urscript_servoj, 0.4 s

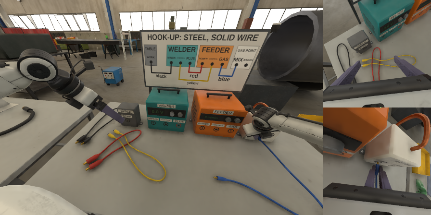R joints 92 18 -116 56 66 -61 28, 728 -263 68, 51 -34 -79, 25 -82 51, 13. L joints 98 100 -75 129 93 -82 22, 388 400 237, 47 -7 -88, -15 -99 0, 128. Torso joints 360. Base. Head 26 35. Camera 149 38 527, 74 36 -57, 43 -90 0
servoj([1.6080, 0.3178, -2.0272, 0.9743, 1.1562, -1.0618, 0.4874]) # right
rq_move(228) # right
servoj([1.7118, 1.7420, -1.3107, 2.2568, 1.6247, -1.4304, 0.3809]) # left
rq_move(0) # left
set_torso([0.360])
set_base([0.000, 0.000, 0.0000])
set_head([0.4462, 0.6024])

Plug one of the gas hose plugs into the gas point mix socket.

servoj([1.6048, 0.3129, -2.0297, 0.9663, 1.1439, -1.0545, 0.4953]) # right
rq_move(255) # right
servoj([1.7113, 1.7407, -1.3111, 2.2555, 1.6243, -1.4301, 0.3809]) # left
set_base([0.000, 0.000, 0.0003])
